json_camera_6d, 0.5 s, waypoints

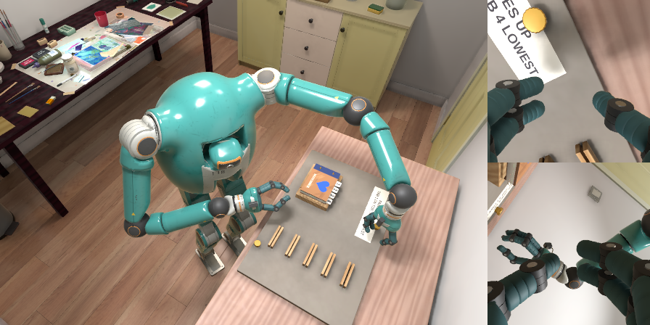R 144 109 1138, 98 -20 4, -18 -95 -23, 14, tips 0 -16 146, 12 15 146, -12 15 147. L 453 246 1112, 0 64 77, 49 67 -55, 41, tips 0 30 146, 12 -29 147, -12 -29 147. Base. Camera 1100, 0 -64 -77
{"right": {"position": [0.144, 0.109, 1.138], "rotation": [-0.082, -0.223, 0.971, -0.183, -0.955, -0.234], "gripper": 0.014, "thumb": [0.000, -0.016, 0.146], "index": [0.012, 0.015, 0.146], "middle": [-0.012, 0.015, 0.147]}, "left": {"position": [0.453, 0.246, 1.112], "rotation": [0.871, -0.377, 0.314, 0.491, 0.672, -0.554], "gripper": 0.041, "thumb": [0.000, 0.030, 0.146], "index": [0.012, -0.029, 0.147], "middle": [-0.012, -0.029, 0.147]}, "base": [0.000, 0.000, 0.000]}

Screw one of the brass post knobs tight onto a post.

{"right": {"position": [0.144, 0.109, 1.138], "rotation": [-0.082, -0.222, 0.971, -0.183, -0.955, -0.234], "gripper": 0.014, "thumb": [0.000, -0.017, 0.146], "index": [0.012, 0.014, 0.147], "middle": [-0.012, 0.015, 0.147]}, "left": {"position": [0.489, 0.194, 1.154], "rotation": [0.871, -0.377, 0.314, 0.491, 0.672, -0.555], "gripper": 0.041, "thumb": [0.000, 0.030, 0.146], "index": [0.012, -0.029, 0.147], "middle": [-0.012, -0.029, 0.147]}, "base": [0.000, 0.000, 0.000]}
